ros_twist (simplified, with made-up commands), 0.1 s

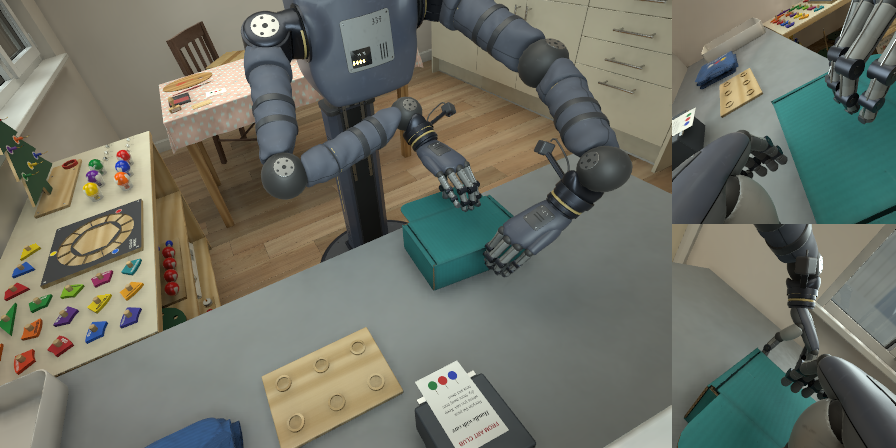R 444 35 868, 32 4 -95, 94 12 32, 79, tips 16 -1 125, 21 94 126, 4 94 125, -12 94 121, -28 95 107. L 595 47 824, -21 1 -98, 2 100 1, 72, tips 15 -3 124, 21 -90 125, 4 -90 125, -13 -91 122, -27 -89 109. Base. Camera 997 -373 1410, -74 17 -65, 36 92 -17

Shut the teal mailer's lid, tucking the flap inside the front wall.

right_twist: {linear: {x: -0.048, y: -0.008, z: -0.059}, angular: {x: 0.03, y: -0.17, z: 0.09}}
right_gripper: {position: 0.080}
right_thumb: {thumb_x: 0.000, thumb_y: 0.000, thumb_z: 0.000}
right_index: {index_x: 0.000, index_y: 0.000, index_z: 0.000}
right_middle: {middle_x: 0.000, middle_y: 0.000, middle_z: 0.000}
right_ring: {ring_x: 0.000, ring_y: 0.000, ring_z: 0.000}
right_little: {little_x: 0.000, little_y: 0.000, little_z: 0.000}
left_twist: {linear: {x: -0.044, y: 0.014, z: 0.011}, angular: {x: 0.00, y: 0.00, z: 0.18}}
left_gripper: {position: 0.072}
left_thumb: {thumb_x: 0.000, thumb_y: 0.000, thumb_z: 0.000}
left_index: {index_x: 0.000, index_y: 0.000, index_z: 0.000}
left_middle: {middle_x: 0.000, middle_y: 0.000, middle_z: 0.000}
left_ring: {ring_x: 0.000, ring_y: 0.000, ring_z: 0.000}
left_little: {little_x: 0.000, little_y: 0.000, little_z: 0.000}
cmd_vel: {linear: {x: 0.000, y: 0.000}, angular: {z: 0.00}}
